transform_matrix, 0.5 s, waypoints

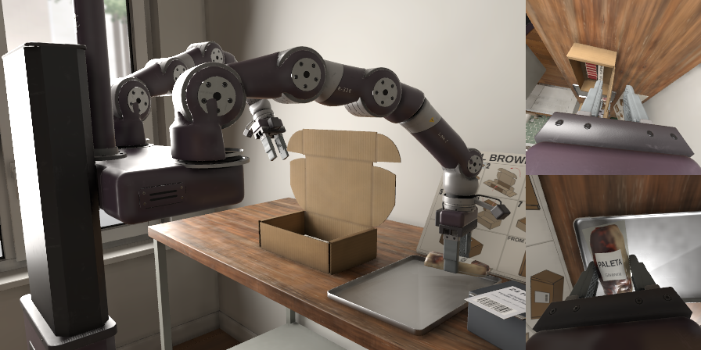R 580 -355 48, 0 1 -100, -99 -15 0, 55. L 580 243 240, -4 -53 -85, 100 -1 -4, 38. Base. Camera -330 -828 411, 61 78 -16, 78 -62 -3
right matrix: 0.151 -0.989 -0.005 0.580 -0.989 -0.151 0.006 -0.355 -0.007 0.004 -1.000 0.048; gripper: 0.055
left matrix: -0.014 0.999 -0.037 0.580 0.847 -0.008 -0.532 0.243 -0.532 -0.039 -0.846 0.240; gripper: 0.038
base: 0.000 0.000 0.000

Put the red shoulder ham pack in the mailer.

right matrix: -0.005 -1.000 -0.006 0.503 -1.000 0.005 0.002 -0.269 -0.002 0.006 -1.000 0.136; gripper: 0.052
left matrix: -0.014 0.999 -0.037 0.580 0.846 -0.007 -0.533 0.243 -0.533 -0.039 -0.845 0.241
